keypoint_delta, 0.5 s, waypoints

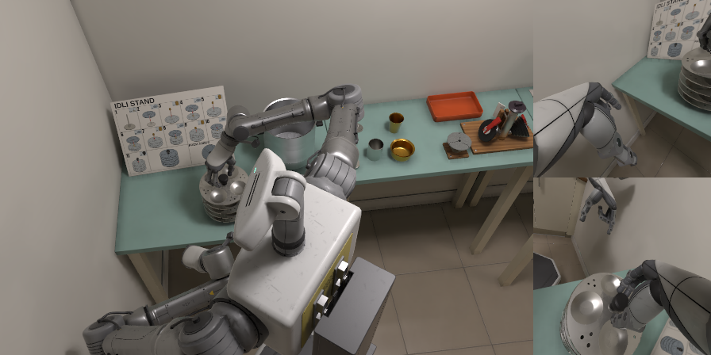R -214 1390 1008, 0 100 1, -74 1 -67, 42, tips 14 22 134, 25 80 135, 7 80 135, -11 43 71. L -264 1418 711, 9 97 25, 94 0 -34, 61, tips 10 1 134, 16 -103 136, 7 -47 80, -11 -44 71. Base. Camera 1564, -4 81 59, 100 5 0

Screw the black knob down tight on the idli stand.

R499498502445501511553499481t501504500i500497500m500496500r500500500 L500500501496500499505500496t500500500i500500500m500500500r500500500 B500500500
